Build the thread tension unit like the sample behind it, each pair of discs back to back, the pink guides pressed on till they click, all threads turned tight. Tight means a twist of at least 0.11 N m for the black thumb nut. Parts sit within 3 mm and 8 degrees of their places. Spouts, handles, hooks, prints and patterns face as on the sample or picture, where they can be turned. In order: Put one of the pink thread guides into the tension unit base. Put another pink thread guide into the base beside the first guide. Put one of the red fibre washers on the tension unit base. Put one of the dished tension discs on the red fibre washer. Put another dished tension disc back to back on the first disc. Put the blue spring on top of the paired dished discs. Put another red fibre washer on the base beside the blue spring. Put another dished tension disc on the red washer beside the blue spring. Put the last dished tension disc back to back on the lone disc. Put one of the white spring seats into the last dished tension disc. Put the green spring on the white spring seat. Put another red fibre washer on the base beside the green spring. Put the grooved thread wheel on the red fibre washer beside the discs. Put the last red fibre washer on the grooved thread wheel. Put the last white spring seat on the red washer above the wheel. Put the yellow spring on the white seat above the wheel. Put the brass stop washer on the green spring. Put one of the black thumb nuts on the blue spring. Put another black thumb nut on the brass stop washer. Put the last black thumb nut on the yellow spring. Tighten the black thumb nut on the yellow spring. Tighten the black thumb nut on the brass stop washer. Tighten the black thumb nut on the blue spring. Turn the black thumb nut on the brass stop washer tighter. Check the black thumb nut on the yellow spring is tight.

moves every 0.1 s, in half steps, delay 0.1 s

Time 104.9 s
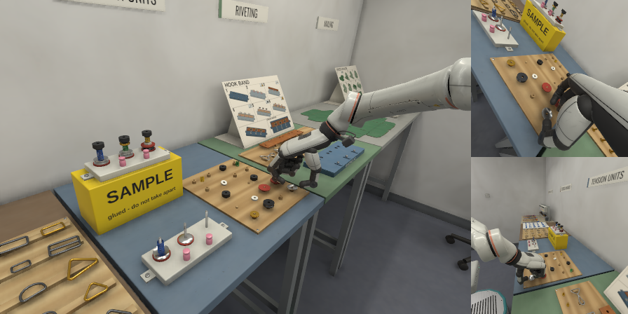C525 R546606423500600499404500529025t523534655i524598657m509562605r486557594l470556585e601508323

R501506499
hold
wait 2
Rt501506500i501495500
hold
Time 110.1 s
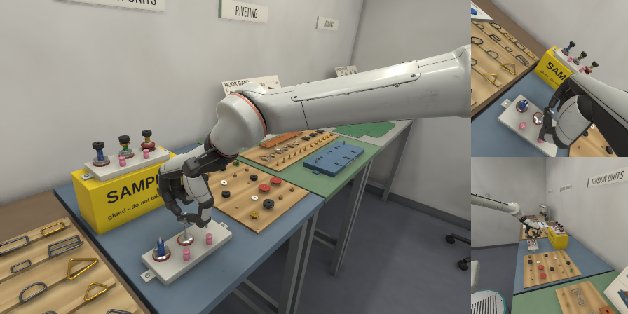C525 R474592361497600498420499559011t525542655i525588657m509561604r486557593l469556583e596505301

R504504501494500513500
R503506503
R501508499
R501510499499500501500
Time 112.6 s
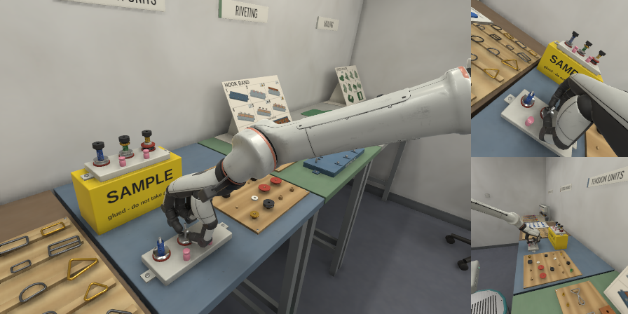C525 R474604361490599495420495560013t525541655i525589657m509561604r486557593l469556583e594505302

Rt499497500i499506499
hold
Rm500501501l501500501
hold
R501488499
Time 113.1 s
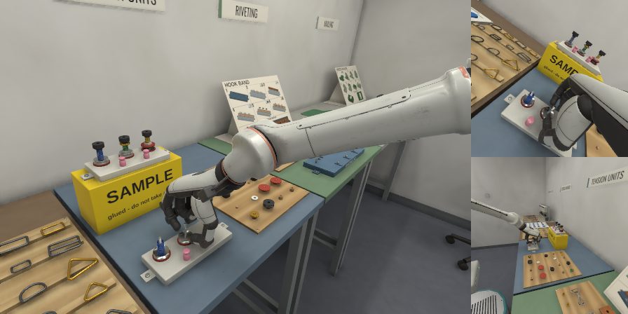C525 R474604361490599495420495560021t524537655i524596656m509562605r486557593l470556584e594505302

R503470500
R503454503
R507444507
R521450524501494499500
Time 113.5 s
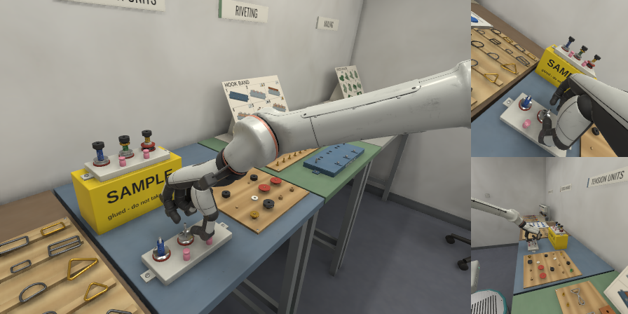C525 R474596361490599495420495560021t524537655i524596656m509562605r486557594l470556585e597504300

R544470550503488497500
R560488568503482497500
R568498574503478497500
R568502577503476494500
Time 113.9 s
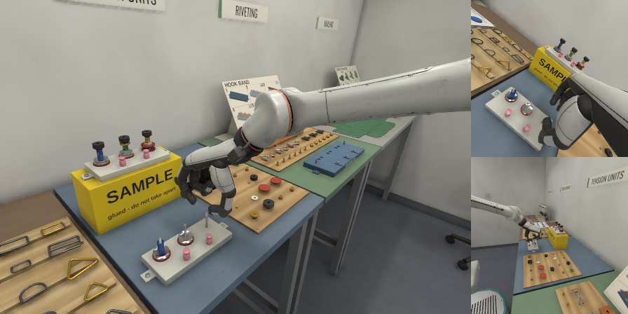C525 R486592375492600496413495549021t524537655i524596656m509562605r486557594l470556585e599504301

R568504577503474494500
R566502576504474496500
R568502577505474494500
R568504577505474494500
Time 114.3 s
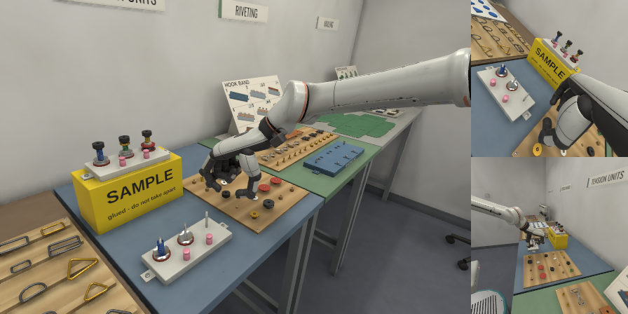C525 R501592392496600497405497531021t524537655i524596656m509562605r486557594l470556585e597505308

R568506574504476496500
R562512569503480494500
R553522558503484494500
R536530538501488496500
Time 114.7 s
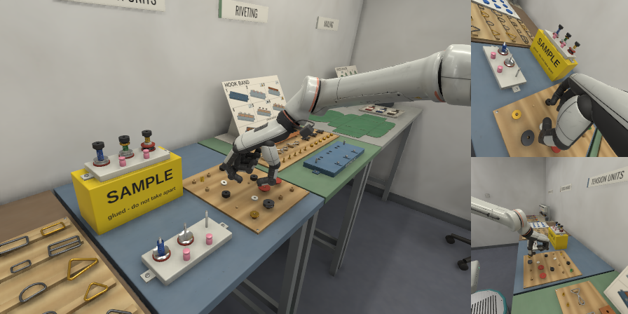C525 R514595407499600499401499515021t524537655i524596656m509562605r486557594l470556585e595508319

R519530517501492499500
R506520505
R501508501501500499500
R501500499
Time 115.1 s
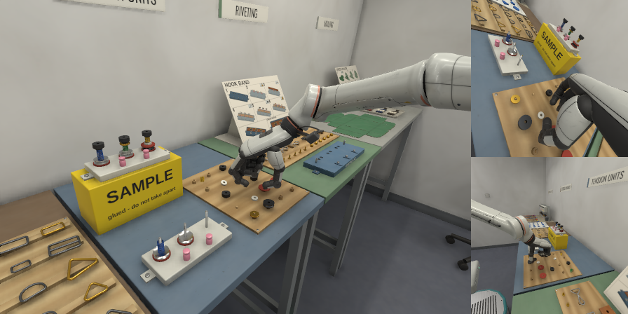C525 R516600410500600499401500512021t524537655i524596656m509562605r486557594l470556585e594509322

hold
hold
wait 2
R500498497
hold
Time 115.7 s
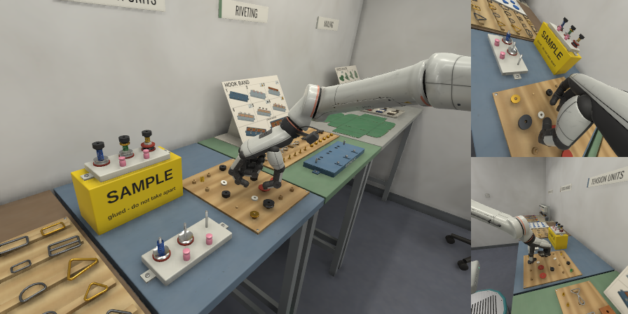C525 R516600410500600499401500512021t524537655i524596656m509562605r486557594l470556585e594509322

R500498497
hold
hold
R501512496t500503500i500497500
R501526493t500502500i500499500
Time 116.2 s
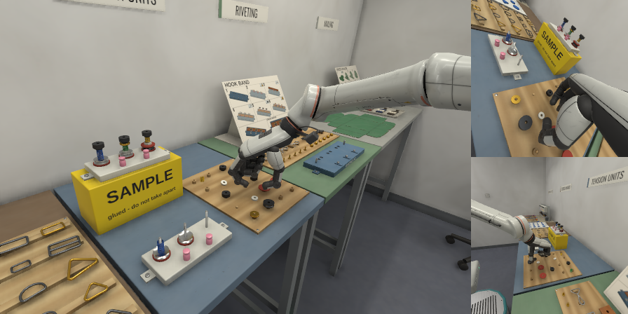C525 R516601409500600500401500512021t524537655i524596656m509562605r486557594l470556585e594509322

R500532494t500504499i500497499m500500496r500500497l500500497
R500530497t500499500i500499500m499500500r500500501l500499500
R500524497t500501499i500497499m500500499r500500499l500500499
R501516499t500500501i500499500m500500502r500500502l500500502
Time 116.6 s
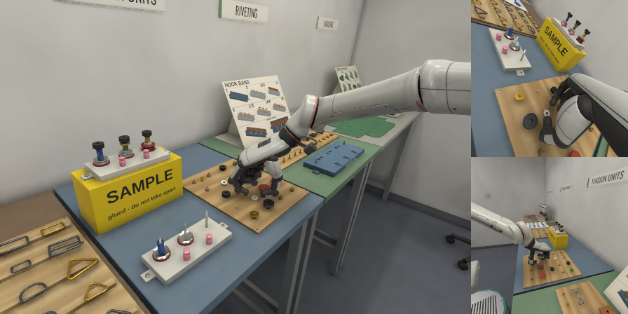C525 R516608409500600499401500512018t524539654i524594656m509562604r486557593l470555584e593509323

R501506499t500501500l500500501
Rt500502499i500497499m500500497r500501497l501501498
Rt500500499i500500501m500500501r499500500l501500500
Rt500502499i500498499m500500499r500500498l501500499
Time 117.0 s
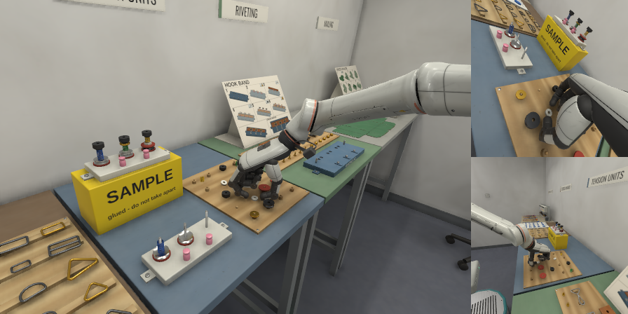C525 R516609409500600499401500512015t524541654i524592656m509562604r486557593l470556584e593509323

Rt500500501i500500501m500500503r500500502l500500502
Rt500501501i500498500r500500501l500500501
Rt500504501i500496501
Ri500495500
Rt500504500i500495500
Rt500503500i500495500
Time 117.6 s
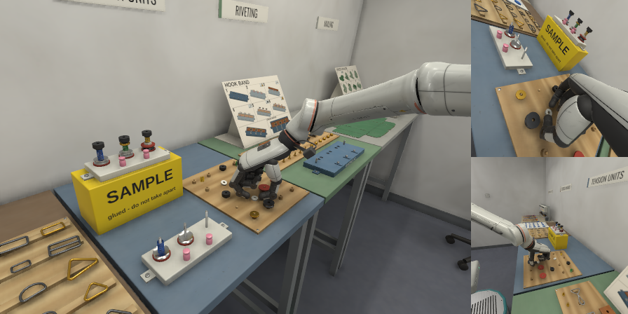C525 R516609409500600499401500512009t524545655i525588657m509562605r486557594l470556585e593509323

Ri500495500
Rt500502500i500495500
Rt500503500i501495500
Rt500504500i501495500
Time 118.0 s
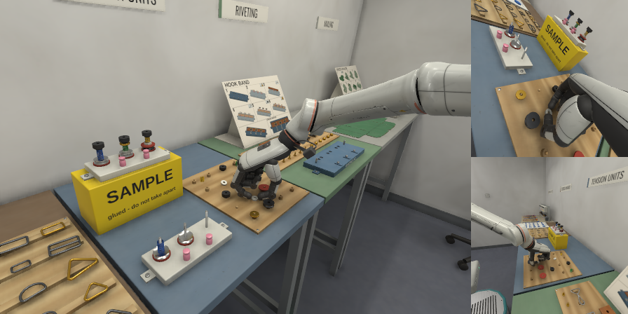C525 R516609409500600499401500512003t524548655i525582657m509562605r486557594l470556585e593509323

Rt500504500i501494500
Rt500501498i500498498m500500499
Rt501503498i501496497m500500496r500500496l501500496
R501494499m500499495
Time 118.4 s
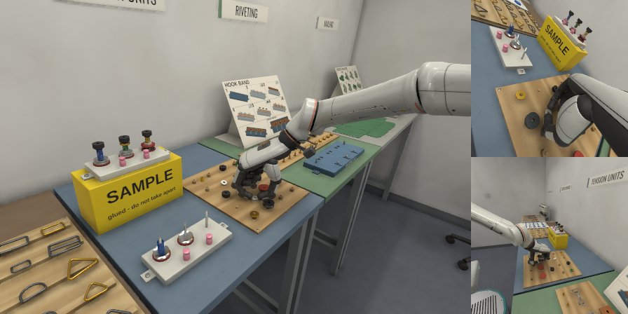C525 R516609409500600499401500512003t524547655i526581657m509562604r486557593l470556584e593509323

R501482499t501505498i501495498m500500495r500500496
R501468499m500500495r500500496l501501496
R501460499
R500452497m500500496r500501496l501501497
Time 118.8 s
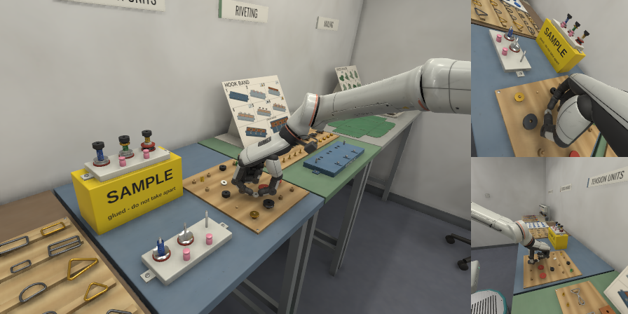C525 R516604409500600500401500512003t524547655i526581657m509562598r486557588l470556579e593509322

R495448493500502500500m500500496r500501497l500501497
R477456474500508500500
R458472451500516500500m500501497r499502498l500501498
R444484434500522500500
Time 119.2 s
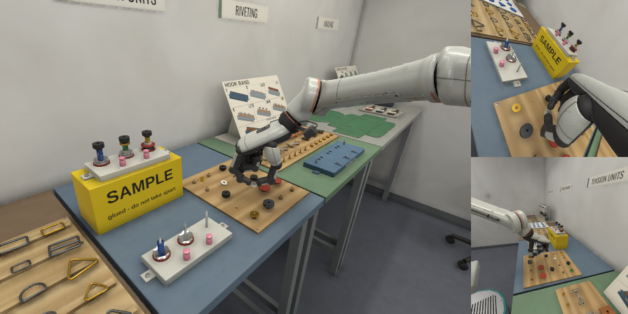C525 R511594403500600499402500518003t524547655i526581657m509562593r486558584l470558576e595507315

R437490427500526500500
R432494423501528499500
R432494423500530500500
R438492428501530501500
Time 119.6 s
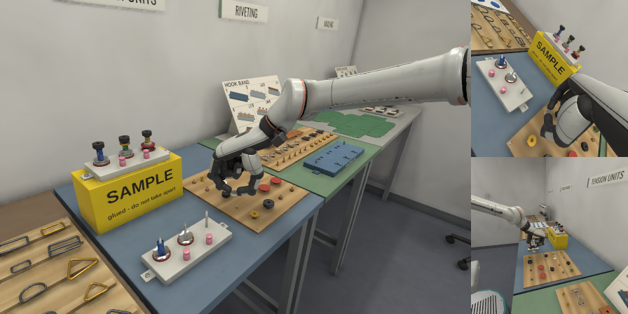C525 R498593389501600499407501536003t524547655i526581657m509563592r486559583l469558575e597505307

R441492431501528501500
R440494432500528503500
R440494432500528503500
R441494434499524501500
